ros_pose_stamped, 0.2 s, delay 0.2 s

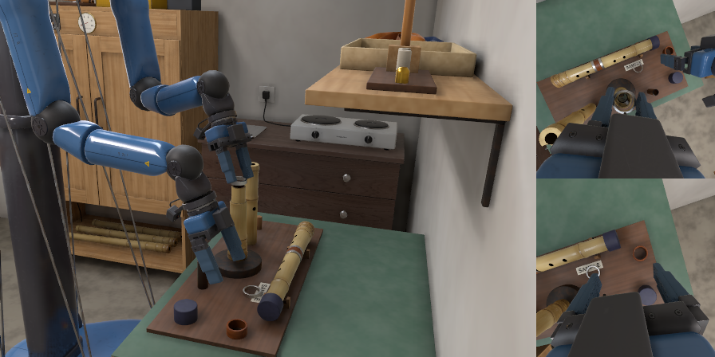R 561 -273 133, 42 -5 -91, -12 -99 0, 94. L 518 -62 254, 39 -25 -89, -53 -84 0, 41. Base. Camera 854 -1107 623, -23 92 -32, 97 26 4
right_pose: {position: {x: 0.5613, y: -0.2732, z: 0.1333}, orientation: {x: 0.974, y: -0.058, z: 0.217, w: 0.013}}
right_gripper: {position: 0.0940}
left_pose: {position: {x: 0.5175, y: -0.0619, z: 0.2543}, orientation: {x: 0.933, y: -0.271, z: 0.229, w: 0.066}}
left_gripper: {position: 0.0410}
base: {forward: 0.0000, left: 0.0000, turn_left: 0.000}

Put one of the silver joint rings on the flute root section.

right_pose: {position: {x: 0.5612, y: -0.2732, z: 0.1333}, orientation: {x: 0.974, y: -0.058, z: 0.218, w: 0.014}}
left_pose: {position: {x: 0.5188, y: -0.0610, z: 0.2464}, orientation: {x: 0.933, y: -0.270, z: 0.229, w: 0.066}}
left_gripper: {position: 0.0313}
base: {forward: 0.0000, left: 0.0001, turn_left: 0.000}
